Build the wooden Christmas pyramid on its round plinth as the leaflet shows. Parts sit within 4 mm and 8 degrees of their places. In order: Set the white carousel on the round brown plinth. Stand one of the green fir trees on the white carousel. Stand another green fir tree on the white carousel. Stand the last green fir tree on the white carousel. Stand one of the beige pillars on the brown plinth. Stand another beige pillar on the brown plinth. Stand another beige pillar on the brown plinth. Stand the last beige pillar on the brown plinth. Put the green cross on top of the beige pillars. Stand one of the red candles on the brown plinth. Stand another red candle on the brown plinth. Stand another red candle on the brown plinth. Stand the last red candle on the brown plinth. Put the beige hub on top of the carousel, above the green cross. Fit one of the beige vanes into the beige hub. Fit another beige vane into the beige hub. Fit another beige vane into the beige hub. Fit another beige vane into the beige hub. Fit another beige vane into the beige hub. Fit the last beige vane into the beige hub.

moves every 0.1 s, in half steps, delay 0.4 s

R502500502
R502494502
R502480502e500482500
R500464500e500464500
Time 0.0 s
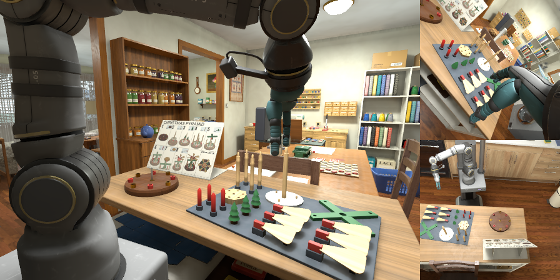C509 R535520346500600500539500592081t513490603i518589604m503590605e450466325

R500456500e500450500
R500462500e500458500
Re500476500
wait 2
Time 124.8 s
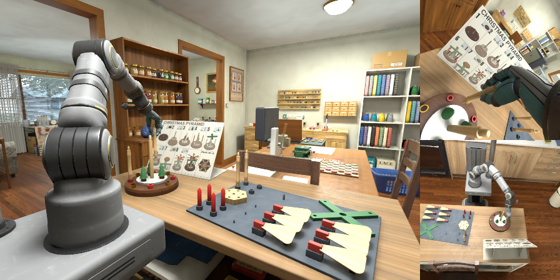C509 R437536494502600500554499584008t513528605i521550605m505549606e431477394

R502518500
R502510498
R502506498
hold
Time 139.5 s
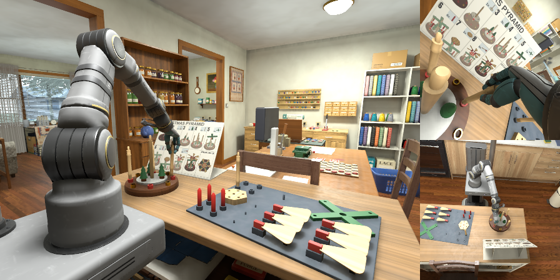C509 R461552479496600502555500584009t513528604i520549606m506549606e439469385

hold
hold
hold
hold
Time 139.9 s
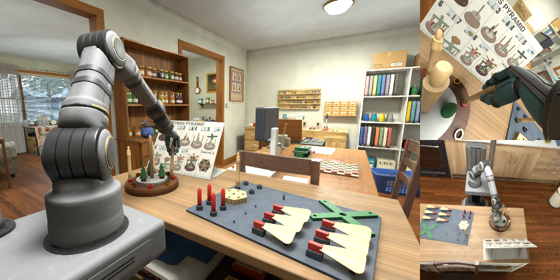C509 R461552479496600502555500584009t513528604i520549606m506549606e439470386

hold
R502496498
hold
R500494498
R500494500
R500492500
hold
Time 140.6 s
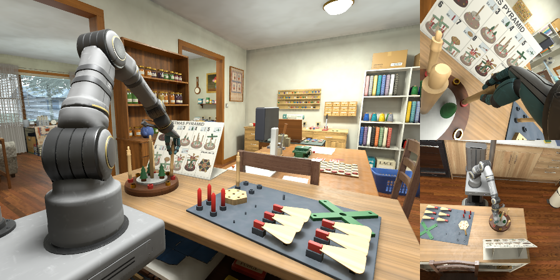C509 R461552479496600502555500584009t513528604i520549606m506549606e439470385

hold
hold
hold
hold
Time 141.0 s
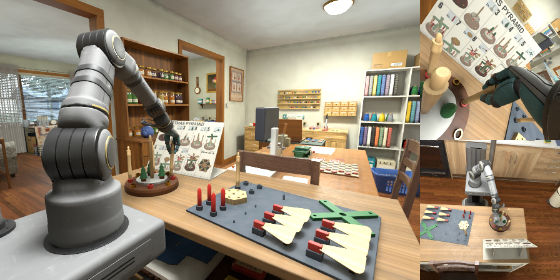C509 R461551479496600502555500584009t513528604i520549606m506549606e439469385

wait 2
R502500498500500498500
R500500498500500492500
R500500498500500490500
R500500500500500490500
R502504500501500494500
R500508500
R502510498
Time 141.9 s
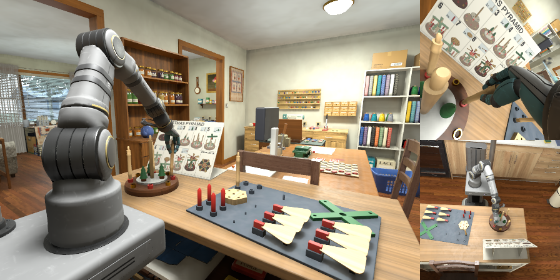C509 R461551479499600502555499584009t513528604i520549606m506549606e438469385

R502510498
R502510498
R502510498
R500512500
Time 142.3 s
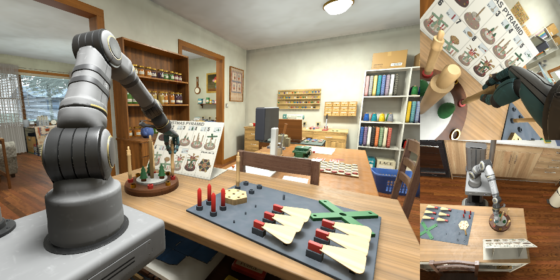C509 R461552479502600502555497584009t513528604i520549606m506549606e436470386

R502512500
R502512500
R502510498
R502508498
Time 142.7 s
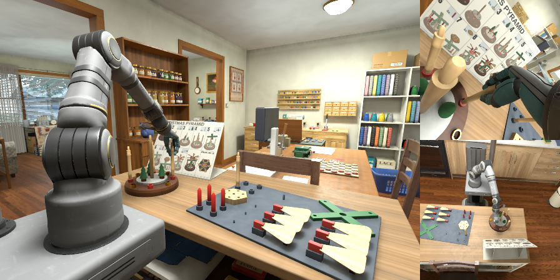C509 R461554479502600502555497584009t513528604i520549606m506549606e436470386

hold
R502502500
hold
hold
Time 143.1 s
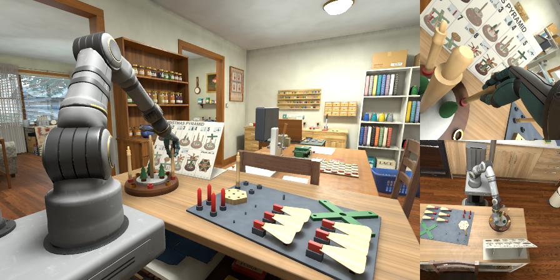C509 R461556479502600502555497584009t513528604i520549606m506549606e436471387

Rt500504499
Rt500501500i500499500m500499500
Rt500499500i500501500m500501500
Rt500499500i500502500m500502500
Rt500498500i500502500m500503500
Rt500498500i500503500m500503500
Rt500495500i500507500m500507500
Rt500494500i500508500m500508500
Rt500496500m500506499
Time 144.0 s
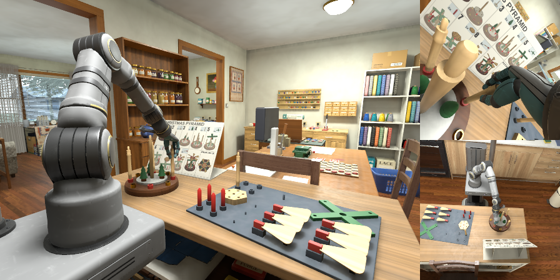C509 R461556479502600502555497584012t513526604i521550606m506550606e436471387

hold
Ri499500499
hold
hold
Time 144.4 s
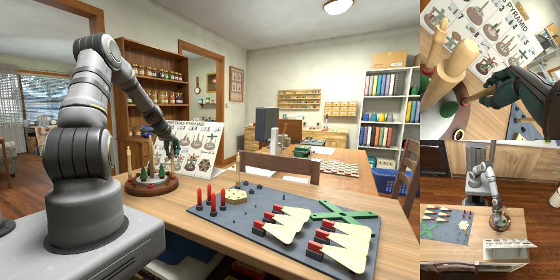C509 R461556479502600502555497584024t513521605i521557606m506558606e436471387

hold
hold
R502486498
R502470498
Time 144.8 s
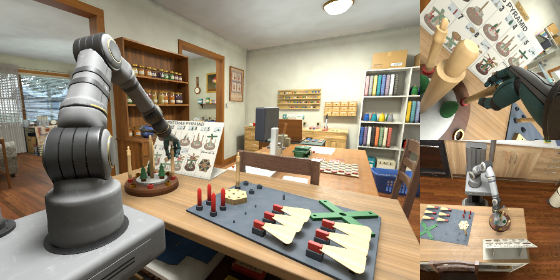C509 R461556479502600502555497584026t513520604i520558605m506559605e436471387

R502452498
R502440498t500498500i500502500m500501500
R507420497
R515406495500502500500
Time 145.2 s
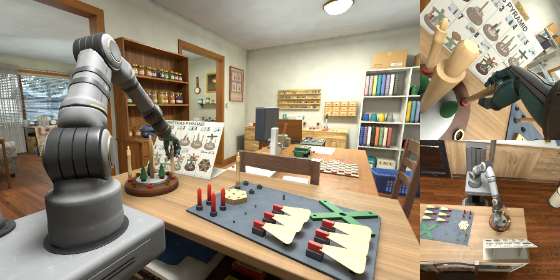C509 R461554479502600502555497584026t513520604i520558605m506559605e436471386

R544406486500506500500
R574420476498510502500
R600436467497514504500
R611446465497514504500
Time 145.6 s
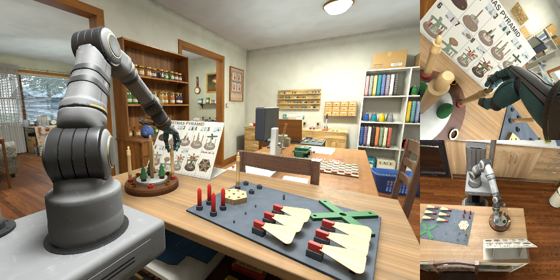C509 R461544479502600503555497584028t512519604i520560605m506560605e438467382

R607456464498514502500
R598466468498512502500
R576476476
R554484482
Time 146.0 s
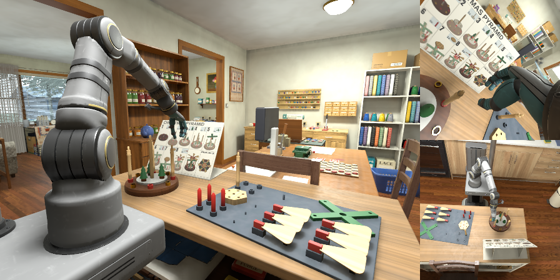C509 R476530474501600502560498580029t512518604i520560605m506560605e443465377

R529490489
hold
R504498499
hold
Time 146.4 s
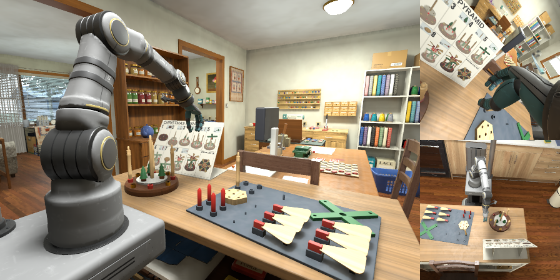C509 R489525470500600500564500577029t512518604i520560605m506560605e446464375

hold
B500496500
B500486501
B500471502
B500457503
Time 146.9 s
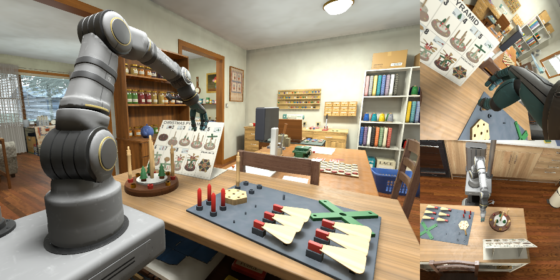C509 R491525469500600500564500577029t512518604i520560605m506560605e447464375

B500445503
B500439504
B501437504
B501440504
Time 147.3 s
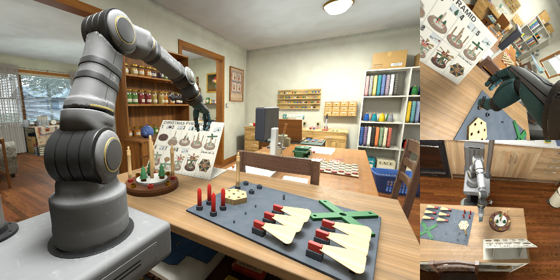C509 R498525464500600500564499577029t512518604i520560605m506560605e455464370

B500447503
B500458503
B500473502
hold
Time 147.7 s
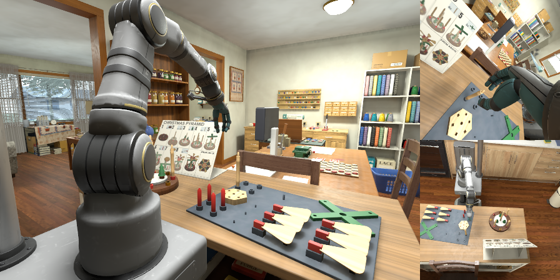C509 R518525451500600500563500578029t512518604i520560605m506560605e475464357

hold
hold
hold
hold
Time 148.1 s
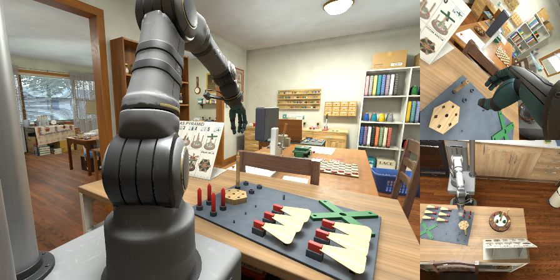C509 R529525444500600501563500578029t512518604i520560605m506560605e486464350

hold
hold
R504510509
R508520522
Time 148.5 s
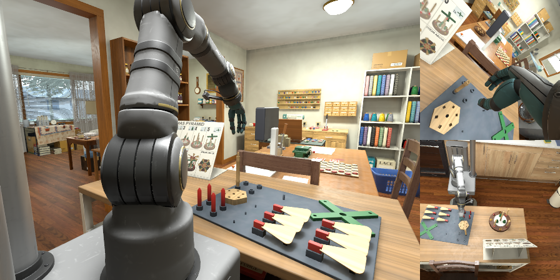C509 R528525445500600500563500578029t512518604i520560605m506560605e485464351

R512540543
R515556558
R517566567
R517564567500502500500
R514552554
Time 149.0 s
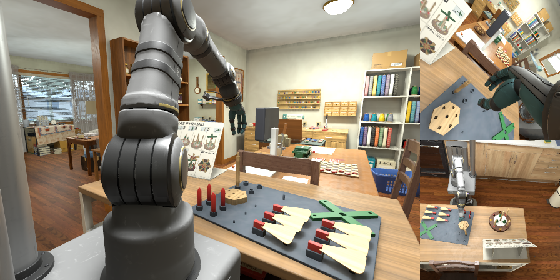C509 R528527447500600500563500578029t512518604i520560605m506560605e486466354

R511538539
R506524522
R504514509
R502510500
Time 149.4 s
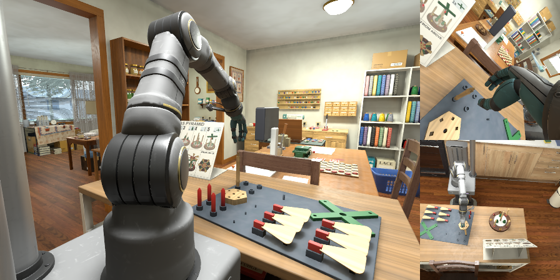C509 R531538459500600500563500577029t512518604i520560605m506560605e488474366

R502506498
hold
hold
hold
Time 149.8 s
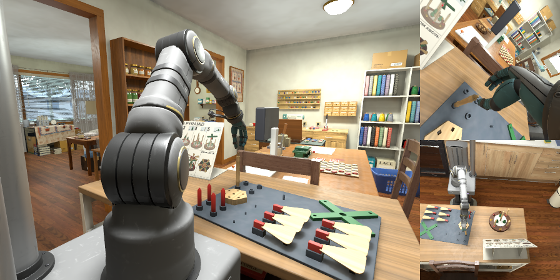C509 R532542462500600500564500577029t512518604i520560605m506560605e489476369

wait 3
R498512500500498502500
R496528499
R496550497
R500564498
R502568498
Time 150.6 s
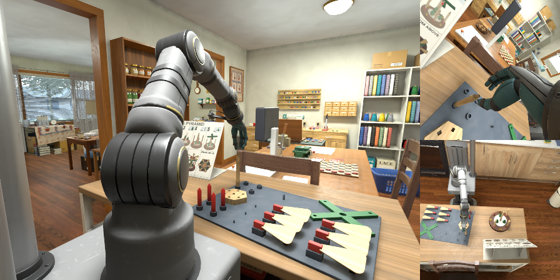C509 R532542462500600500563500577029t512518604i520560605m506560605e489476369

R502562500
R500548500
R500536498
R500520498
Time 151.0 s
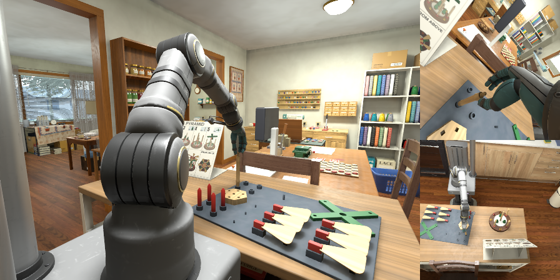C509 R531551462499600500563500578029t512518604i520560605m506560605e489479372

hold
hold
hold
Rt500506500i500496500m499495500
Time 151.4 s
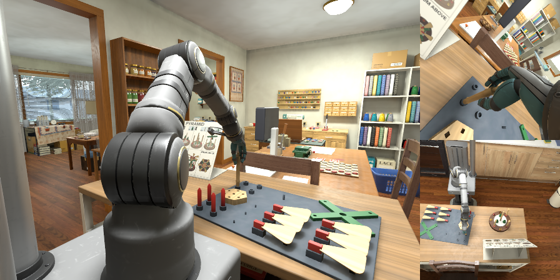C509 R531559462499600500563500578029t512518604i520560605m506560605e489481374

hold
Rm500495500
Rt500504500i500496500m500495500
Rt500504500i500496500m500495500
Rt500504500m500495500
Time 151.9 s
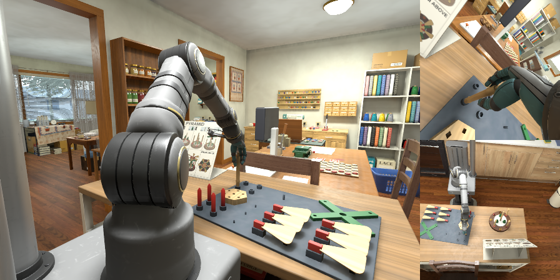C509 R531559462499600500563500578025t512521605i520558605m505558605e489481374

Rt500504500i500496500m500495500
Rt500505500i500496500m500495500
Rt500499500m500500499
Rm500501499
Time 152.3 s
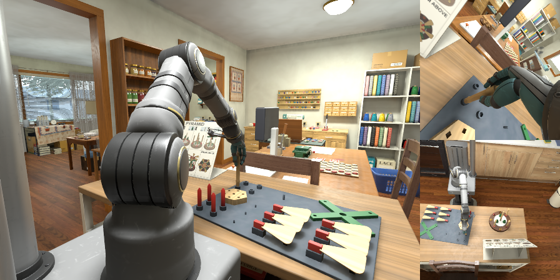C509 R531559462499600500563500578014t513526605i520554605m505552605e489481374

Rt500506498i500499499m500497498
Rt501508498m500496499
hold
Rt500505499i500499500
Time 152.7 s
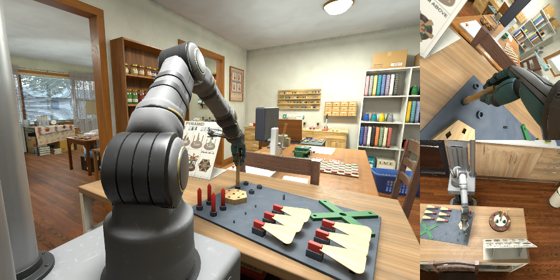C509 R531559462499600500563500578011t513527605i520550605m505550605e489481374

hold
hold
R502484500
R498468500
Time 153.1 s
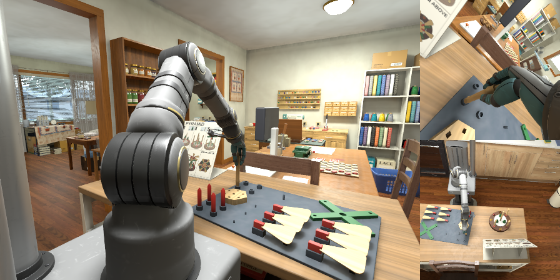C509 R531559462499600500563500578009t513529604i520551605m505549605e489481374

R484450497
R460446494
R423452489500498500500
R391464484498496498500i499498499
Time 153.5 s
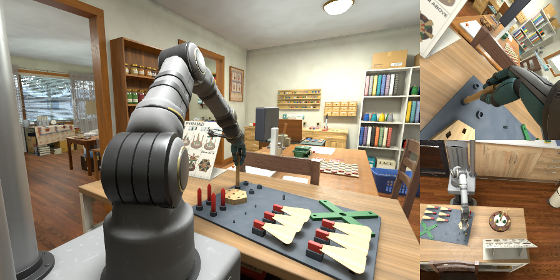C509 R531558462499600500563500578009t513528605i520551605m505549605e489480373

R369478484
R361488483500494498500t500505499
R359494482
R359496480500494500500
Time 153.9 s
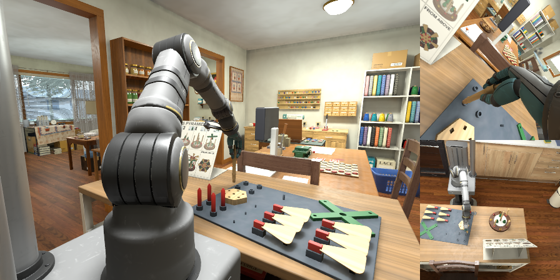C509 R523550461499600500562500578009t513528605i520551605m505549605e483475369

R359498482500494500500t500506498
R359498482500494500500
R359498482500494500500m500496499
R361498483
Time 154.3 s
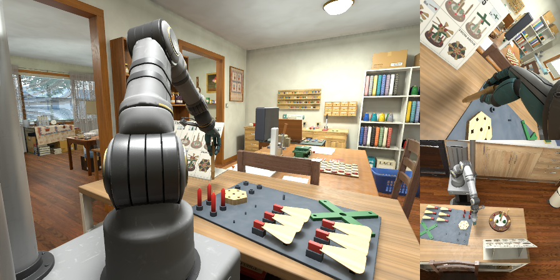C509 R499548458501600500560499580009t513528605i520551605m505549605e472472363

R363498483500494500500
R367498484
R381498485500496500500
R399498486
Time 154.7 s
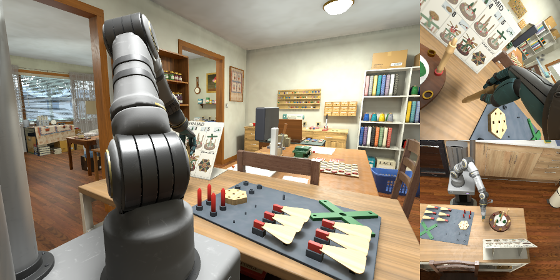C509 R472548455501600501557499582009t513529604i520551605m506549605e463471359

R425500489500498500500
R449500492
R472502497
R490506498
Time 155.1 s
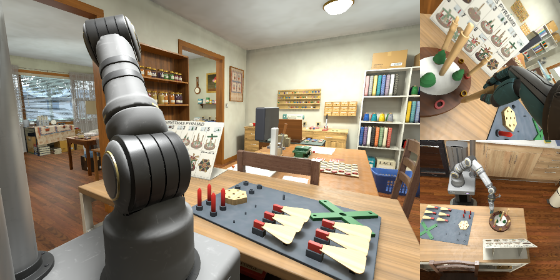C509 R453548453501600501555499583009t513529604i520551605m506549606e456474358

R500506500
R502506500
hold
hold
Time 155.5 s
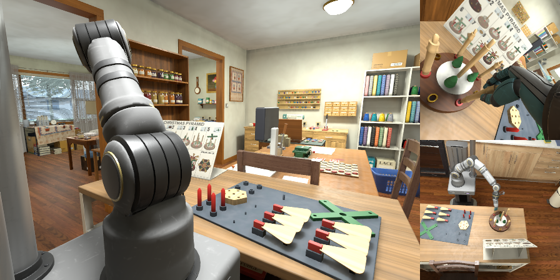C509 R444548452502600501555499584009t513529604i520551605m506549606e453475357

hold
hold
hold
hold
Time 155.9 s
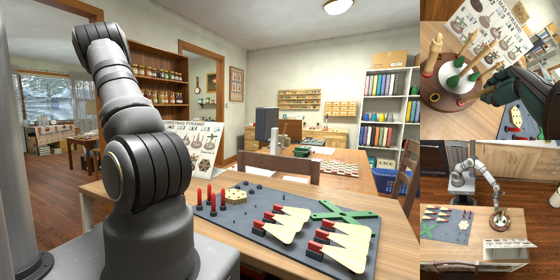C509 R444549452501600501555499584009t513529604i520551605m506549606e453475358

R504502501498500500500
R504506503499500496500
R504510503
R502512502499500496500
R502512500
R502510500
R502510500t499505499i500498500m499496498
R502512500
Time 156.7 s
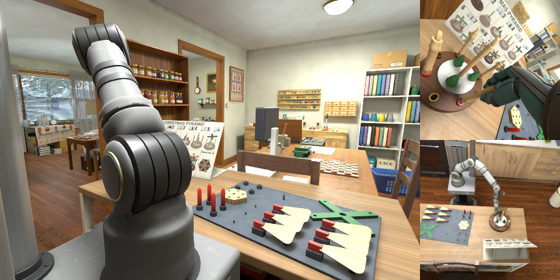C509 R444550452503600500555498584009t513529604i520551605m506549606e452476359

R502512498
R502512498
R502510498
R502510500
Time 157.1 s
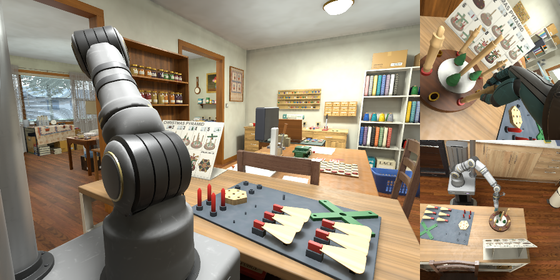C509 R444552452504600500555498584009t513528605i520551605m505548605e452477359

R502508500
hold
hold
hold
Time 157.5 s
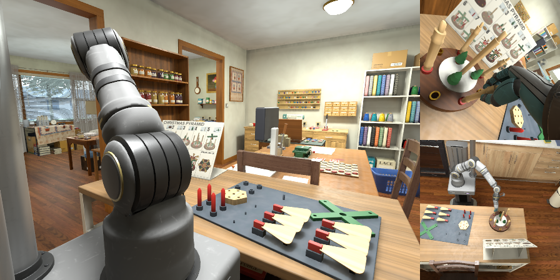C509 R444554452504600499555498584009t513529605i520551605m505548605e451478360

Rt500503499i500499499m500498499
Rt501500500i500499500m500501500
Rt500499500i500501500
Rt500498500i500502500m500502500
Rt500498500i500503500m500503500
Rt500497500i500503500m500503500
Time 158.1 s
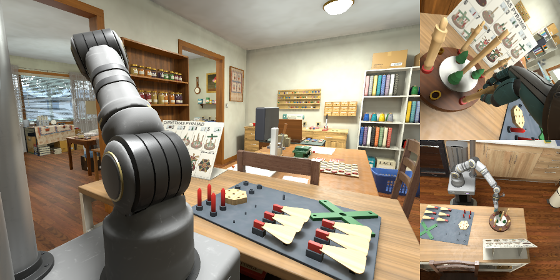C509 R444555452504600500555498584009t513528605i520551605m505548605e451478360

Rt500493500i500507500m500509500
Ri500505500
Ri500503500
hold
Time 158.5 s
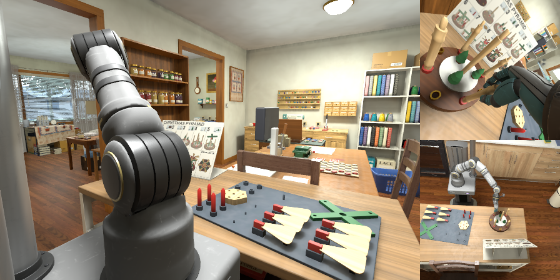C509 R444555452504600499555498584015t513525605i520555605m505551605e451478360

hold
Rm501500500
hold
hold
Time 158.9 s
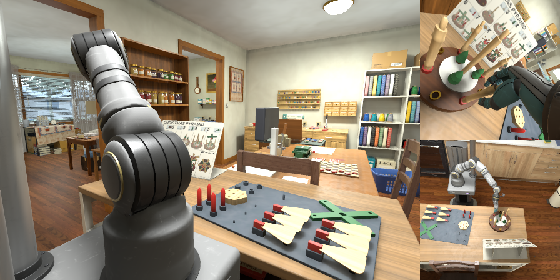C509 R444555452504600500555498584026t512520605i520559605m505559605e451478360

R502484500
R502466500
R502444500
R506432499t500498499i500502500m500503500
R522420494t500492499i500508500m500508500
R543416488t500487500i500513500m500513500
R580440479t500483500i500517500m500517500
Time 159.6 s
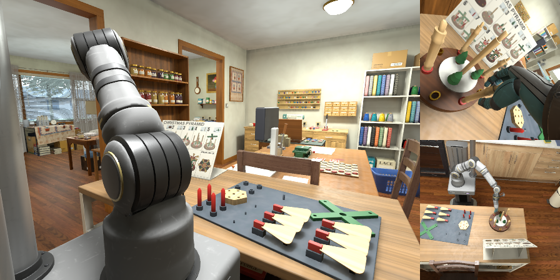C509 R444552453504600500555498584026t512520605i520559605m506559605e452477359

R610474471500502500500t500487500i500513500
R629508464
R636522464500504502500
R636530464
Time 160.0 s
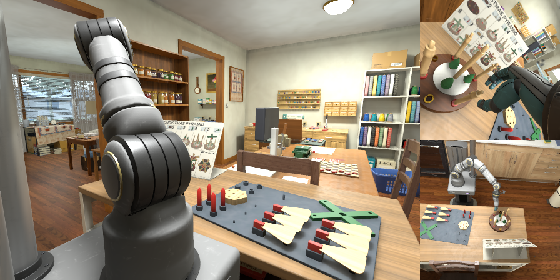C509 R449538451504600500555498584050t512508605i520571605m506571605e458471355

R636532464
R634532463500502500500
R636532464500504500500
R636532464500504502500
